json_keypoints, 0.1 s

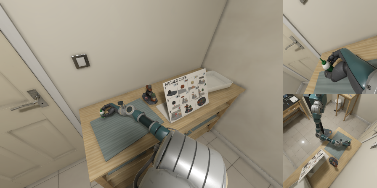R 589 -333 64, 55 75 -37, 81 -58 2, 25, tips 15 25 124, 24 65 125, 6 66 125, -10 42 56, -22 42 51. Base. Head -57 41. Camera 98 -76 671, 41 -63 -66, -84 -54 0
{"arm": {"points": [523.6, -422.7, 108.4, 571.0, -319.5, 63.7, 607.6, -345.8, 64.5], "thumb": [14.9, 25.5, 123.6], "index": [23.7, 65.4, 125.0], "middle": [5.8, 65.6, 124.8], "ring": [-9.9, 42.3, 56.2], "little": [-21.7, 41.5, 51.2]}, "base": [0.0, 0.0, 0.000], "head": [-1.000, 0.720]}

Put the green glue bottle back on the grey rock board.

{"arm": {"points": [524.2, -423.3, 107.0, 577.8, -324.2, 62.8, 602.4, -341.9, 63.4], "thumb": [16.2, 41.3, 119.5], "index": [22.8, 58.0, 123.0], "middle": [6.0, 59.2, 122.4], "ring": [-10.0, 42.5, 56.0], "little": [-21.3, 41.5, 51.1]}, "base": [0.1, -0.2, 0.000], "head": [-0.998, 0.720]}
